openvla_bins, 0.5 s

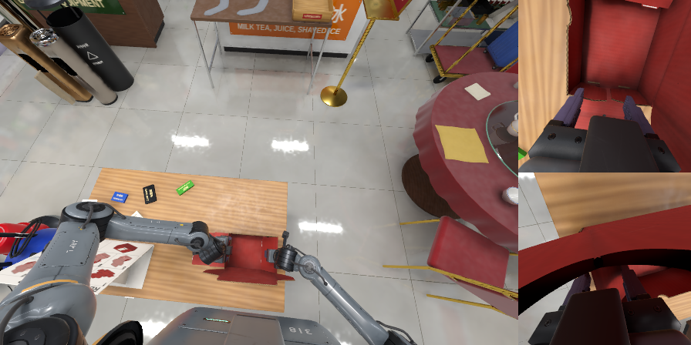R 65 382 827, -17 35 92, -98 -13 -14, 56. L -148 346 810, 9 36 93, -11 93 -35, 74. Base. Head 6 69. Camera 1769, 0 -36 -93

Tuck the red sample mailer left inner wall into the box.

132 142 151 94 155 115 101 128 128 128 128 128 128 196 128 128 128 128 128
